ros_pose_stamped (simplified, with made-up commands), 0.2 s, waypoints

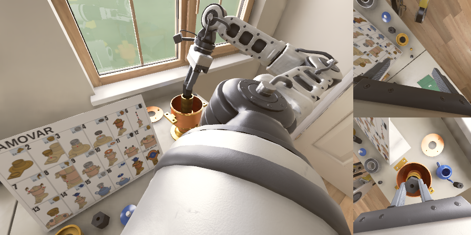R 220 -504 280, 25 16 -95, 55 -84 0, 32. L 390 103 320, 0 0 -100, 0 100 0, 110. Base. Head -66 43. Camera 74 -75 530, 30 -66 -69, -91 -41 0
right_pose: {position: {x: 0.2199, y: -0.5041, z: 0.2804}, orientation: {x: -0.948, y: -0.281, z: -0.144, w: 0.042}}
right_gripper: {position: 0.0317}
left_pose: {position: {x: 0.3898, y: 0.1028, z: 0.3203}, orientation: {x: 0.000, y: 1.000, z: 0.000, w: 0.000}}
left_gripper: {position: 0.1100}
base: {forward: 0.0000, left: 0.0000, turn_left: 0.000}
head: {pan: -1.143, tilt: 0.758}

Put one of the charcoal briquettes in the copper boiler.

right_pose: {position: {x: 0.2190, y: -0.5046, z: 0.2760}, orientation: {x: -0.948, y: -0.281, z: -0.145, w: 0.041}}
right_gripper: {position: 0.0217}
